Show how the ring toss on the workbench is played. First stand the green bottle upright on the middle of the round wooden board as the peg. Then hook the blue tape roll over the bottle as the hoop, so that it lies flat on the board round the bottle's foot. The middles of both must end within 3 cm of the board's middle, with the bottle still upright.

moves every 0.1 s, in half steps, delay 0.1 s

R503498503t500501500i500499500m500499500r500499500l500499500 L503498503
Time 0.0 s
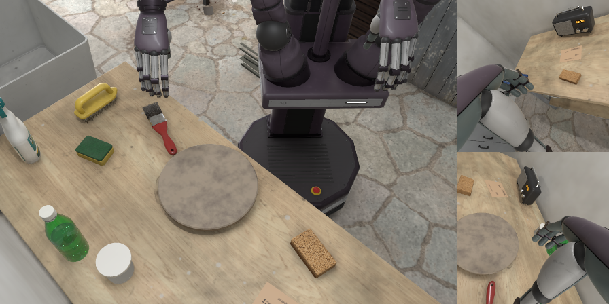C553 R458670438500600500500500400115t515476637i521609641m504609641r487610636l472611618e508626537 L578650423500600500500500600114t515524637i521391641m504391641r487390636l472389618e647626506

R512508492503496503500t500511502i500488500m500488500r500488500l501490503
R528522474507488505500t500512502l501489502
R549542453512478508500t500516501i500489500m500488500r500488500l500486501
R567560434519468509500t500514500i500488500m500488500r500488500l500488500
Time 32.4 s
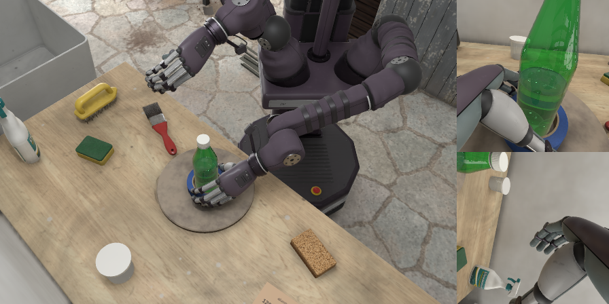C553 R457666435414550515483501401091t514489640i521595641m504595641r488595636l473598621e483641542 L482737402438570535557509582102t516516640i521404642m504394642r487398637l472398621e613683448

Lt499502499i500498500r500498500l500498500
L506498500t499504499i500495500r500496500l500495500
hold
L507496499l500499500
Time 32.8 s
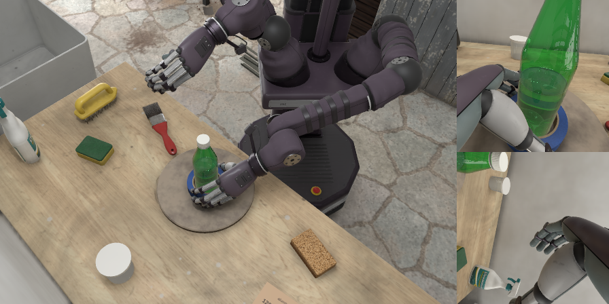C553 R457666435414550515483501401091t514489640i521595641m504595641r488595636l473598621e483641542 L483737402438570535557509582108t515520639i522401642m504392641r487394637l472394620e613683448

L516490494i499498500l500500501
L528482486i498498500
L541472476m500501500
L549462471t501502500i500496500m500499500r500499500l500496498
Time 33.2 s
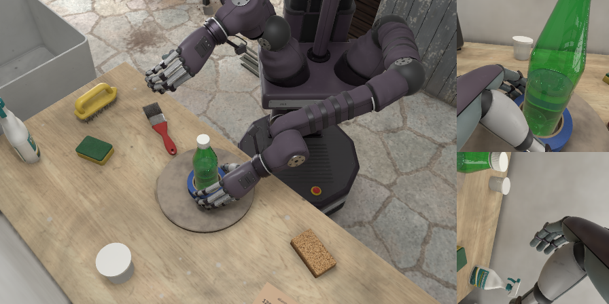C553 R457666434414550515483501401091t514489640i521595641m504595641r488595636l473598621e483641542 L485735400439571535557508582110t515520639i521398642m504392642r487393637l472394621e615683448

L564450460t501503499i500495499m500499499r500498499
L573438452t500503499i500495499r500497499
L583432446t500502499m500499499l500498499
L586432446i500498499
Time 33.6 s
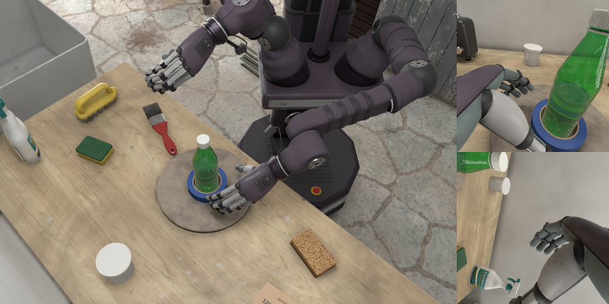C553 R457666434414550515483501401091t514489640i521595641m504595641r488595636l473598621e483641542 L496727393438571535557509582114t515523638i521393642m504392641r487391636l472390619e623684446

L582436450e541510495
L571442456e531510496
L555456466i500499500
L538470476
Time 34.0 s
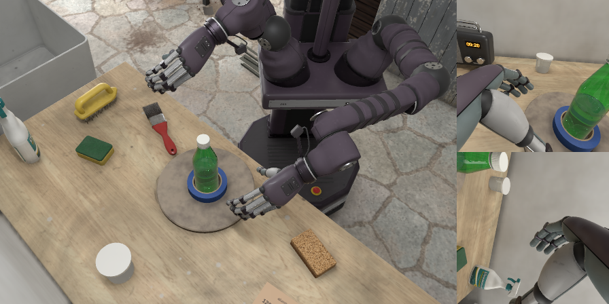C553 R457666434414550515483501401091t514489640i521595641m504595641r488595636l473598621e483641542 L510716384438571535557509582114t515524637i521391641m504391640r487390636l472389618e630685445

L522482488
L510490496
hold
hold
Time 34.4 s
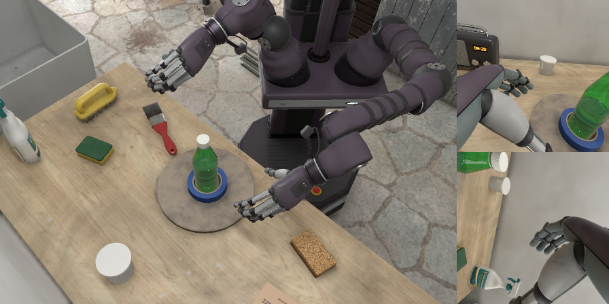C553 R457666434414550515483501401091t514489640i521595641m504595641r488595636l473598621e483641542 L513713381439571535557508582114t515524637i521390641m504391640r487390636l472389618e632685445

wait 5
L500498503
hold
hold
hold
hold
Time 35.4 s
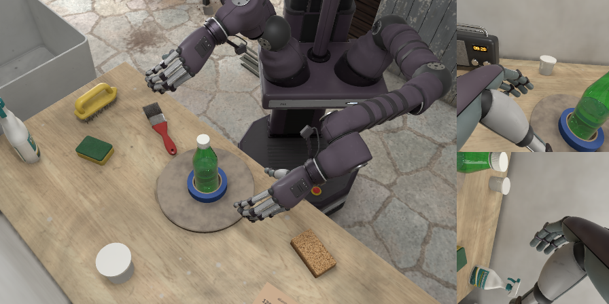C553 R457666434414550515483501401091t514489640i521595641m504595641r488595636l473598621e483641542 L513713381439571535557508582114t515524637i521390641m504391640r487390636l472389618e632685445

hold
hold
hold
hold
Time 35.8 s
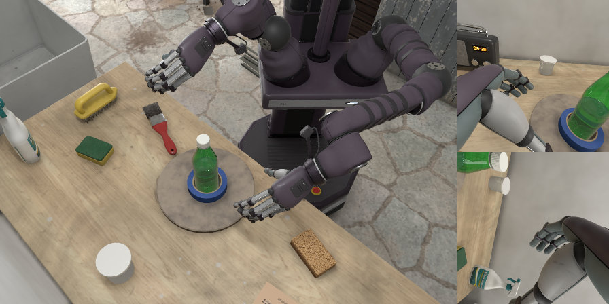C553 R457666435414550515483501401091t514489640i521595641m504595641r488595636l473598621e483641542 L513713381439571535557508582114t515524637i521390641m504391640r487390636l472389618e632685445

hold
hold
hold
hold
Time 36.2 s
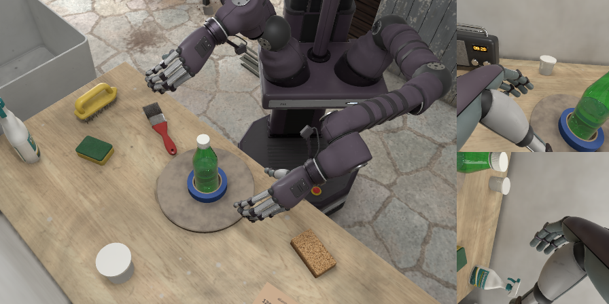C553 R457666435414550515483501401091t514489640i521595641m504595641r488595636l473598621e483641542 L513713381439571535557508582114t515524637i521390641m504391640r487390636l472389618e632685445

done
